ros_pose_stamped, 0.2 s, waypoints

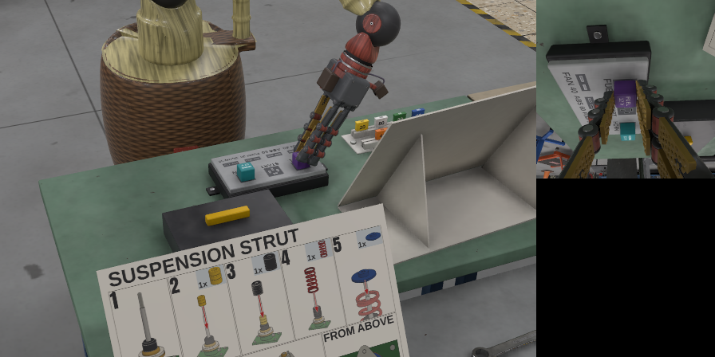R 602 190 895, 7 -49 -87, 99 14 0, 27. Camera 1929 -205 1745, -81 19 -55, 23 97 0
pose: {position: {x: 0.6021, y: 0.1895, z: 0.8952}, orientation: {x: 0.634, y: 0.730, z: -0.169, w: 0.192}}
gripper: {position: 0.0268}

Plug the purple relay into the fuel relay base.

pose: {position: {x: 0.6024, y: 0.1897, z: 0.8954}, orientation: {x: 0.630, y: 0.734, z: -0.169, w: 0.191}}
gripper: {position: 0.0439}
